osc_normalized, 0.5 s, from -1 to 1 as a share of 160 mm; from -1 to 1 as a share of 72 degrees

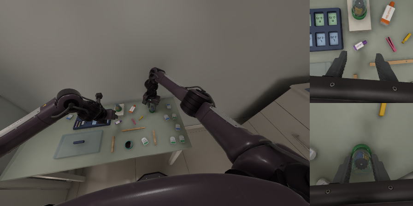R 606 -61 50, -1 0 -100, 52 86 0, 37. L 499 197 141, 43 -7 -90, -15 -99 0, 54. Base. Head -9 50. Camera 133 -10 667, 63 -10 -77, -15 -99 0

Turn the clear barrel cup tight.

[0.000, -0.003, -0.002, -0.001, 0.001, 0.056, 0.06, 0.000, 0.000, 0.000, 0.000, 0.000, 0.000, 0.02, 0.000, 0.000, 0.000, 0.000, 0.000]
